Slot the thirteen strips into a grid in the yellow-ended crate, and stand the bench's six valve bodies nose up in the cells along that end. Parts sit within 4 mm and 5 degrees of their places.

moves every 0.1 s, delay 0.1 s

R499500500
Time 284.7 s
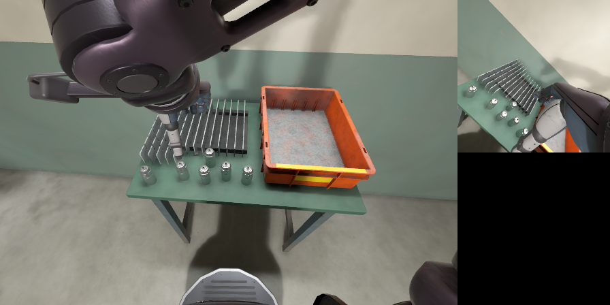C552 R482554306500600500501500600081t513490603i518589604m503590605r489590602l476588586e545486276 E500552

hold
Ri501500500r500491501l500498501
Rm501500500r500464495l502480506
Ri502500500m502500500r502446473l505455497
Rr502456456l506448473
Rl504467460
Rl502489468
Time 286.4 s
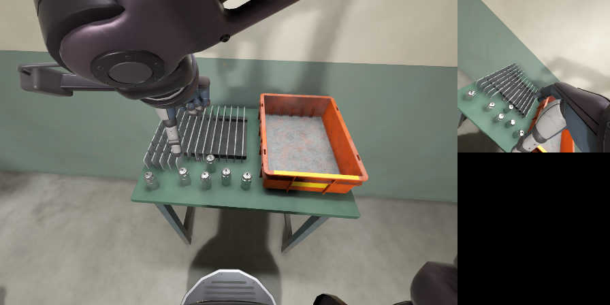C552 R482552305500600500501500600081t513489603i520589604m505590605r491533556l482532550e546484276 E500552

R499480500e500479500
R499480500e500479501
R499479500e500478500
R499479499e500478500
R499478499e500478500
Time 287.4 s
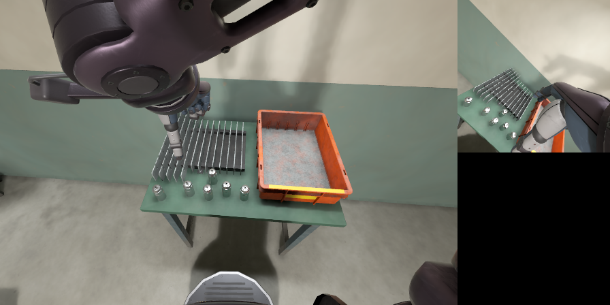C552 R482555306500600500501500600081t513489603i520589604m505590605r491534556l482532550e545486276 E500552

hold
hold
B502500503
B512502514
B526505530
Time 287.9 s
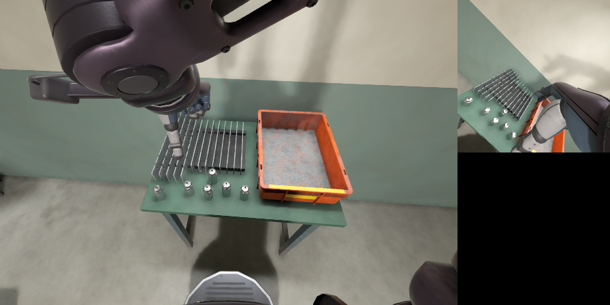C552 R482554306500600500501500600081t513489603i520589604m505590605r491534556l482532550e545486278 E500552

B540508546
B549510556
B553511560
B550511557
B541509548
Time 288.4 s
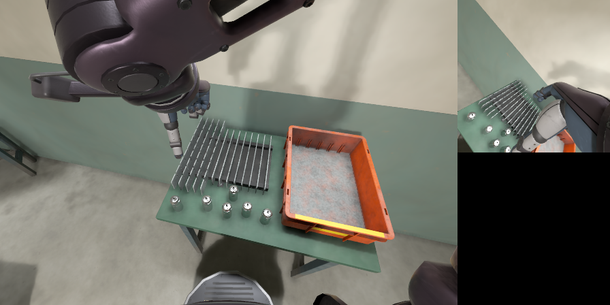C552 R482555306500600499501501600081t513489603i520589604m505590605r491534556l482532550e543486278 E500552

B529506534
B514503516
hold
hold
hold
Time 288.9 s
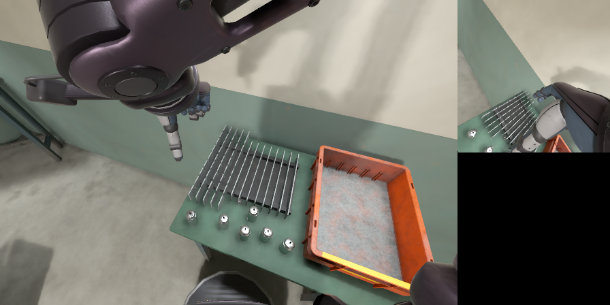C552 R482554305500600500501500600081t513489603i520589604m505590605r491534556l482532550e546485275 E500552

hold
hold
hold
hold
hold
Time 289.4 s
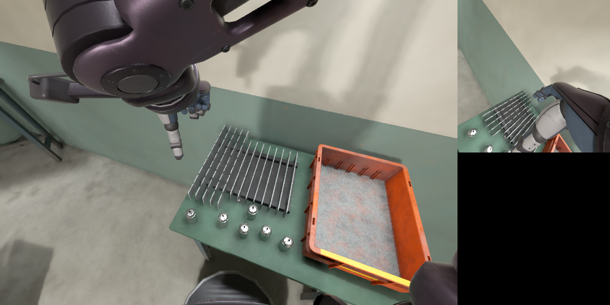C552 R482555306500600500501500600081t513489603i520589604m505590605r491534556l482532550e546486276 E500552

R499500499
R497501501500498500500
R493502503499494499500
R489502504498490499500e501510515
R485504506497486499500e502516523
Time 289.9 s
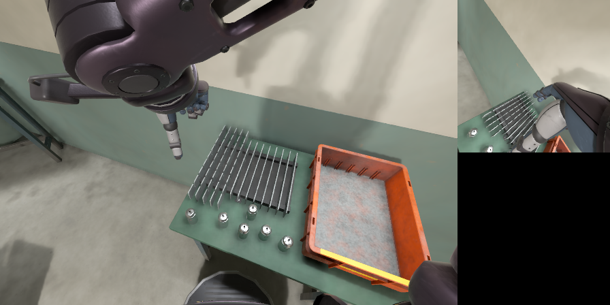C552 R480555306501600499495501600081t513489603i520589604m505590605r491534556l482532550e545488279 E500552

R481505510497481499500e502521528
R478506513497477500500e502527532
R477507515498476501500e503533534
R477508519499474501500e503539536
R477510523501474502500e503545536
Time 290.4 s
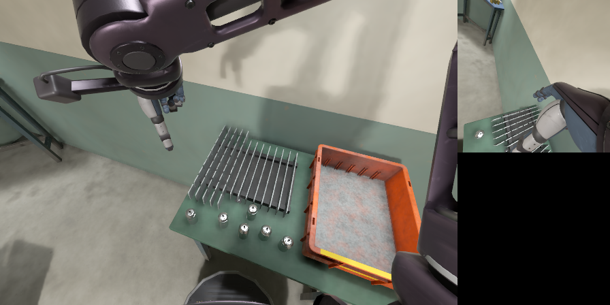C552 R470558312502600495459506591081t513489603i520589604m505590605r491534556l482532550e546503296 E500552

R480513528503474503500e503552534
R483517533504475504500e504558531
R488522537505477504500e504562527
R494528540507480503500e503566522
R500535542508483502500e505565515
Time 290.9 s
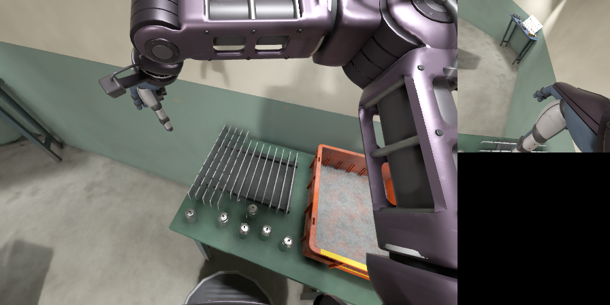C552 R462567329499600501424498564081t513489603i520589604m505590605r491534556l482532550e548533311 E500552

R505542542508486501500e504567509
R510547538508488499500
R514553534507490497500e503560498
R517554528507492496500e502560494
R519555522506493495500e503555490
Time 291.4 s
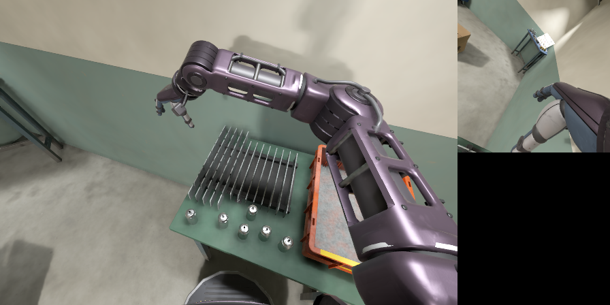C552 R467591350498599513411493545081t513489603i520589604m505590605r491534556l482532550e550565312 E500552

R519550516505494494500e503542489
R518545511503495494500e502535489
R515537507502496495500e501527490
R511528504502498496500e501520492
R506517501501499498500e501512495
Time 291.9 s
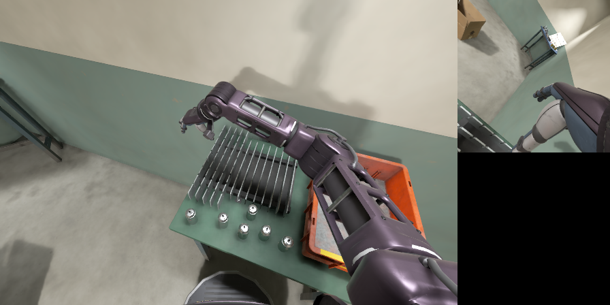C552 R476615358506598519407499536081t513489603i520589604m505590605r491534556l482532550e551582307 E500552

R502507499
R500501499
hold
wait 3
R498499498
R498498497
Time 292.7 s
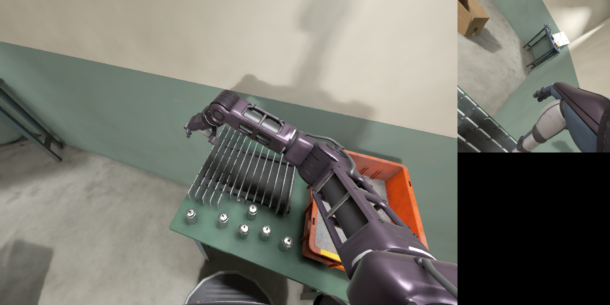C552 R478618358507598519406500535081t513489603i520589604m505590605r491534556l482532550e551583306 E500552

hold
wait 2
R499500499 E494501
E473503
E442507
E411511
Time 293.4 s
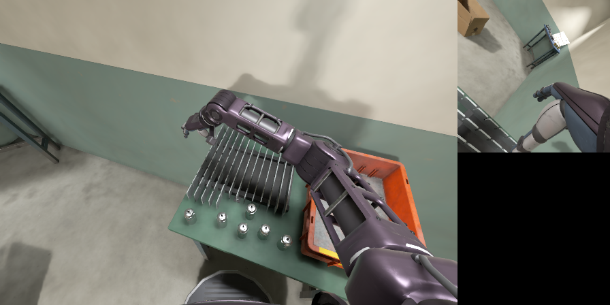C552 R470617357506598520405500530081t513489603i520589604m505590605r491534556l482532550e547583309 E497552

E394514
E398513
E421510
hold
hold
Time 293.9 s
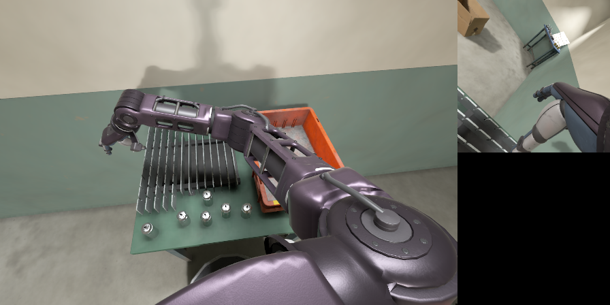C556 R415616329496598520402500482081t513489603i520589604m505590605r491534556l482532550e505582323 E469556

hold
hold
hold
hold
hold
R499506502t500510501i500487501m500489500
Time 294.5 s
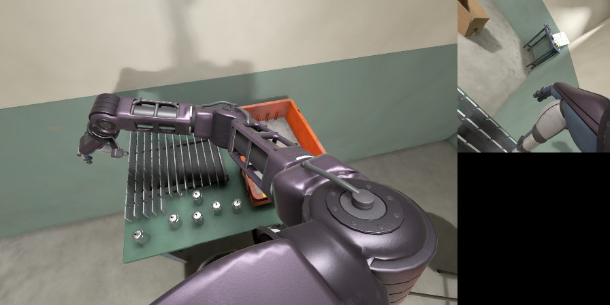C556 R411616325495598520403500477081t513489603i520589604m505590605r491534556l482532550e501582323 E467556

R498515505t500512501i500485501m500488500
R497527510t500513501i500487500m500488500
R497535513501500499500t500512500i500489500m500488500
R496539515t500512500i500488500m500488500
R496539514t500512500i500488500m500488500
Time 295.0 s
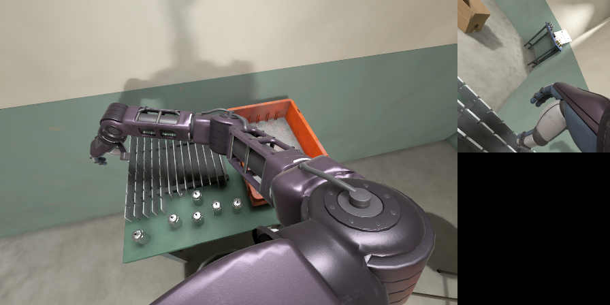C556 R410631331496598520403501477049t513508605i520568606m505571605r491534556l482532550e499587319 E467556

R497531511t500511500i500488500m500488500
R499521507t500510500i500488500m500488500
R499509503t500510500i500495500m500489500
Rt500509500i500495500m500494500
Rt500504500m500496500
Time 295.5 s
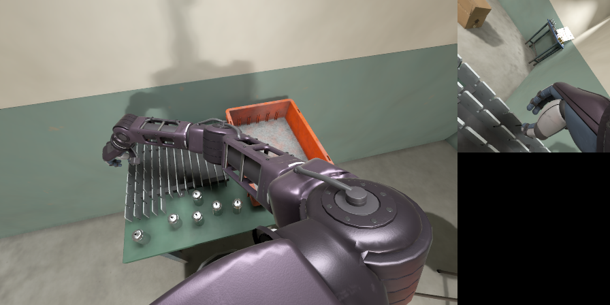C556 R409640335496598520403501477019t513523605i520554606m505554606r491534556l482532550e496589316 E467556

Rt500500499i500498500
Rt501508497i499495498m500495498r500500499l500501499
Rt500502500i500500499m500499500l500501500
R500500499i500501500m500501500
R500505499
